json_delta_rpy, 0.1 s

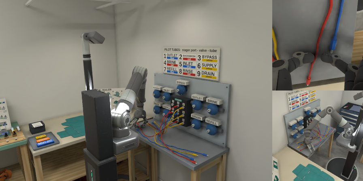R 485 366 12, -4 5 -100, -97 22 5, 15, tips 0 -21 159, 30 124 158, 0 18 160, -30 124 157. Base. Camera -611 -1155 810, 56 80 -23, 81 -58 -4

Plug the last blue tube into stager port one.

{"arm": {"position": {"x": -3.8, "y": -4.0, "z": 2.8}, "rotation": {"roll": 0.0, "pitch": -0.3, "yaw": 0.5}}}
